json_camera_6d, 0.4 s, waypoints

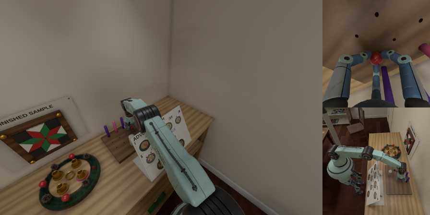R -237 160 997, -4 73 69, -90 -33 30, 27, tips 0 -21 146, 18 10 146, -19 11 146. Base. Camera 782, 0 -80 -60
{"arm": {"position": [-0.237, 0.160, 0.997], "rotation": [-0.444, 0.603, -0.663, -0.895, -0.331, 0.298], "gripper": 0.027, "thumb": [0.000, -0.021, 0.146], "index": [0.018, 0.010, 0.146], "middle": [-0.019, 0.011, 0.146]}, "base": [0.000, 0.000, 0.000]}

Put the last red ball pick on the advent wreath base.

{"arm": {"position": [-0.250, 0.130, 0.943], "rotation": [-0.394, 0.617, -0.681, -0.918, -0.303, 0.256], "gripper": 0.012, "thumb": [0.000, -0.010, 0.141], "index": [0.005, 0.002, 0.139], "middle": [-0.006, 0.003, 0.140]}, "base": [0.000, 0.000, 0.000]}
